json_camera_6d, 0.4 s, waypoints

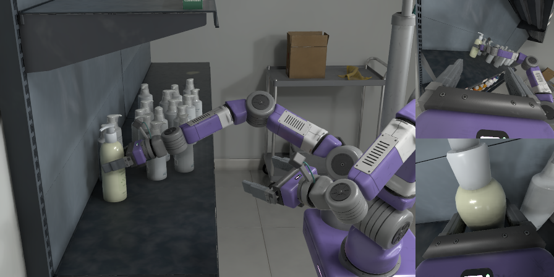R -318 76 1641, -95 31 7, -4 -35 93, 79. L 127 83 1177, -66 -19 72, 70 -50 51, 94. Camera 774, -1 -94 -35
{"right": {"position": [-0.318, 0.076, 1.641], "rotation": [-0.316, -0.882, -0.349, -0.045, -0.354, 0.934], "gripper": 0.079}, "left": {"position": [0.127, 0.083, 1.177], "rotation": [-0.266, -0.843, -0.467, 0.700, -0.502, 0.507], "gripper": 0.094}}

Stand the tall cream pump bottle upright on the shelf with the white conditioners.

{"right": {"position": [-0.318, 0.067, 1.640], "rotation": [-0.316, -0.883, -0.346, -0.036, -0.353, 0.935], "gripper": 0.072}, "left": {"position": [0.127, 0.082, 1.178], "rotation": [-0.266, -0.843, -0.467, 0.700, -0.502, 0.507], "gripper": 0.094}}
